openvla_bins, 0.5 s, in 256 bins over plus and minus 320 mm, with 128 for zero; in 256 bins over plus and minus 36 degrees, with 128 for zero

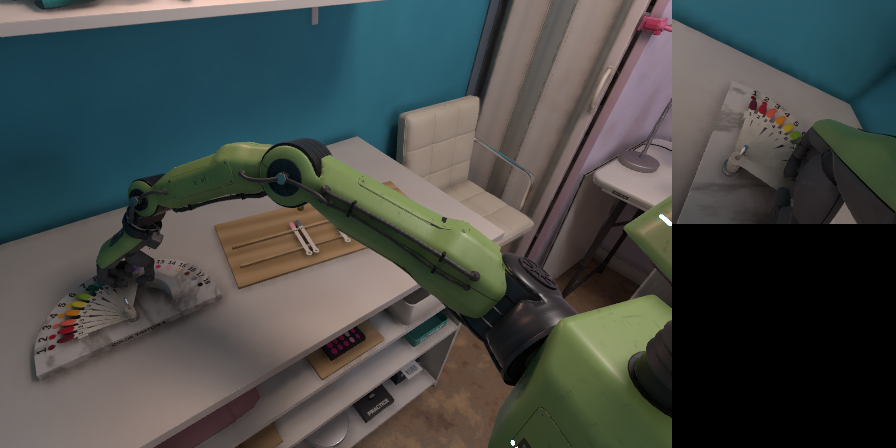R -408 123 783, 4 76 65, -98 16 -13, 6, tips 18 32 106, 18 62 108, 7 43 74, -10 40 66. Base. Camera 659, 4 -77 -64

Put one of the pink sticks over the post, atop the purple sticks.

132 112 127 120 119 126 16 128 128 128 128 128 128 128 128 128 128 128 128 128 128 128
